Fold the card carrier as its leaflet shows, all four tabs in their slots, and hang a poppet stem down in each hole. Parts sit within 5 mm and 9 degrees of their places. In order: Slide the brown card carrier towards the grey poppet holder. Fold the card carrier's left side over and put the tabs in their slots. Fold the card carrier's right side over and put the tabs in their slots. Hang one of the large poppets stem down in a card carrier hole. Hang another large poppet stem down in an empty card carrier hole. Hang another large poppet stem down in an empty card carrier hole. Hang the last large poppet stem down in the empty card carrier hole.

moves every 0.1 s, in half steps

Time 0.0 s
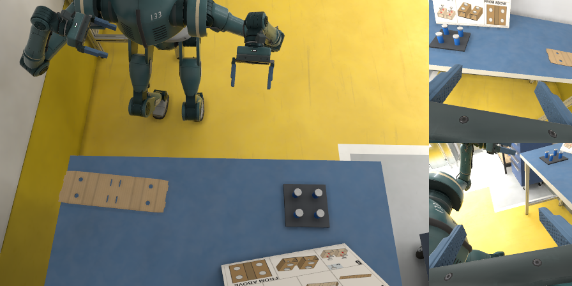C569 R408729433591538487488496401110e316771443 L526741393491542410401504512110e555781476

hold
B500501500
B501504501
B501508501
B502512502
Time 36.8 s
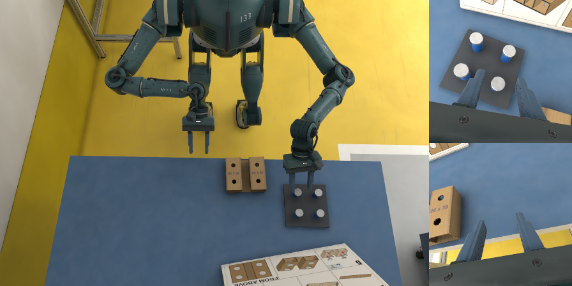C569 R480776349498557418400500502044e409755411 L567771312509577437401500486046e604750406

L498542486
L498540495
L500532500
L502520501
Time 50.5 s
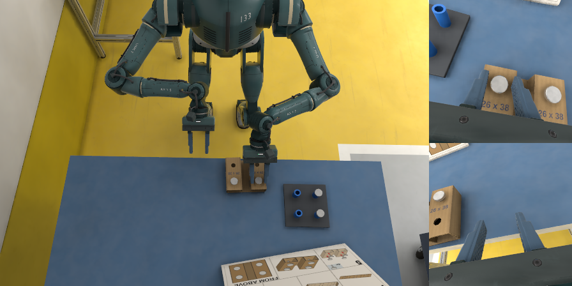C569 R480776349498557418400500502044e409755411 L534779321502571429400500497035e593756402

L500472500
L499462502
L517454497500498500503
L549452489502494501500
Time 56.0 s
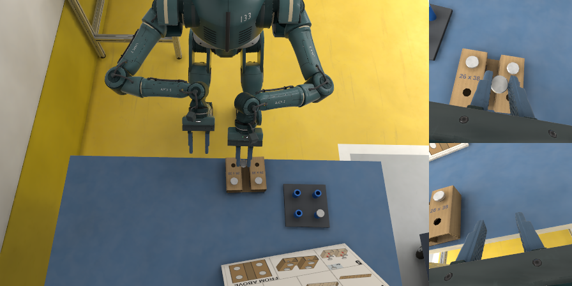C569 R480776349498557418400500502044e409755411 L517767333498576435400500504024e583749397

L458516516499506502500
L481508507
hold
L498500499
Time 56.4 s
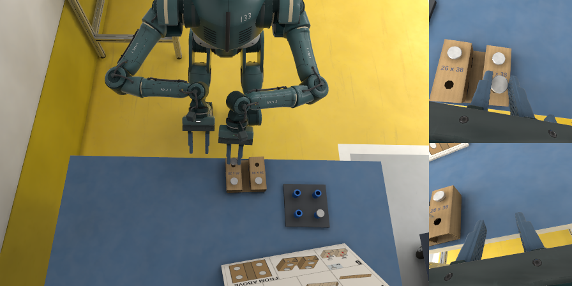C569 R480776349498557418400500502044e409755411 L512769335496576435400500506024e580751397

hold
L500502500
L501508503
L501516503
L501526503
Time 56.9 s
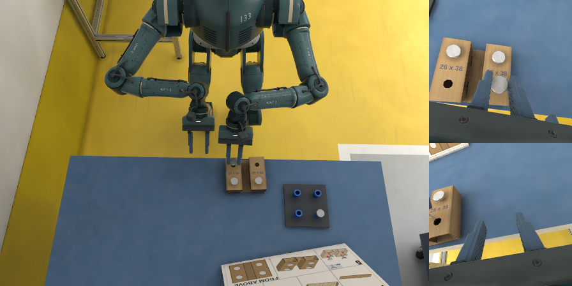C569 R480776349498557418400500502044e409755411 L512771335496576435400500506024e580752397

L500532500
L500532500
L500526500
L500520500
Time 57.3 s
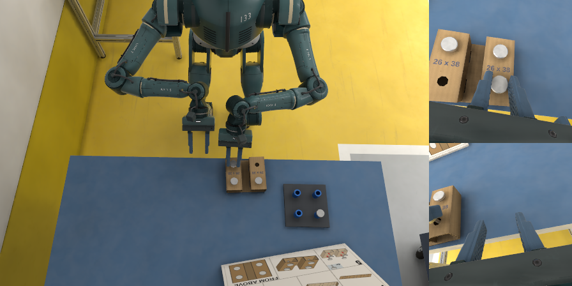C569 R480776349498557418400500502044e409755411 L512777335496576435400500506024e581755398

L500516500
L500510500
L500506500
hold
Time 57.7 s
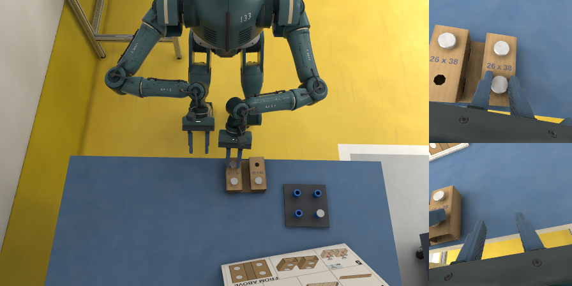C569 R480776349498557418400500502044e409755411 L512779335496576435400500506024e581756398

hold
hold
L502500501501500498515
L500500500501500498511
L500500500500500500500
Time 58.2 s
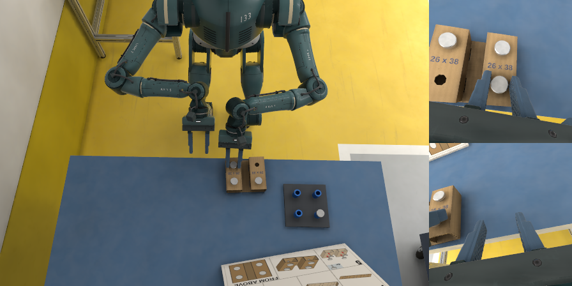C569 R480776349498557418400500502044e409755411 L512779335496576435400500506033e581756398

hold
L500494500
L500486500
L500472500
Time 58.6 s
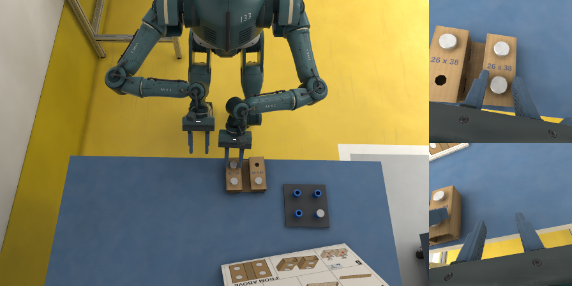C569 R480776349498557418400500502044e409755411 L512778335496576435400500506035e581755398

L500462500
L518456489500498500503
L554456468498494499500
L584464451496490500500
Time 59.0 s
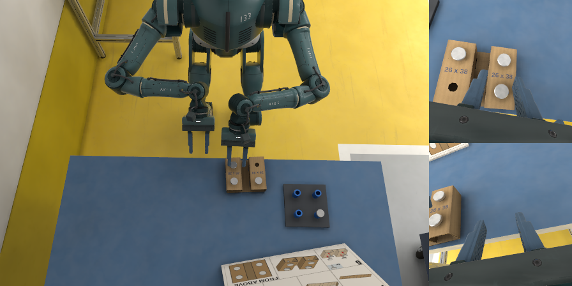C569 R480776349498557418400500502044e409755411 L514771334497576435400500505038e583751398

L596474445496490500500
L597482443496490500503
L597486441496492498500
L599492442496490498500
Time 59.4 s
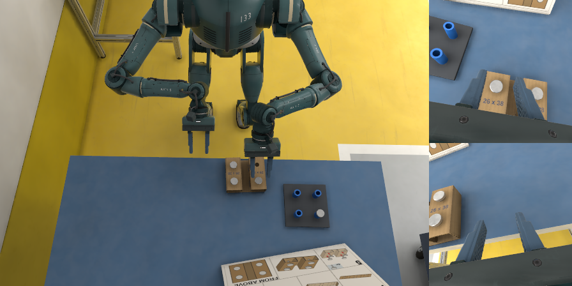C569 R480776349499557418400500502044e409755411 L536765321502574432400500498041e592749400

L599494442496490500500
L597496441496490500503
L597496441496492500500
L597498443496492500500
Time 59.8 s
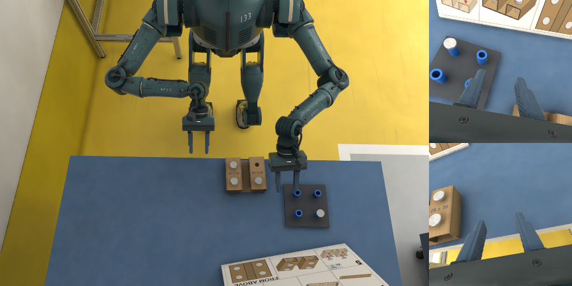C569 R480776349498557418400500502044e409755411 L557764309506572431400500491044e598747402

L598500444496490500500
L596504445496490498500
L591506445496490498500
L574506455
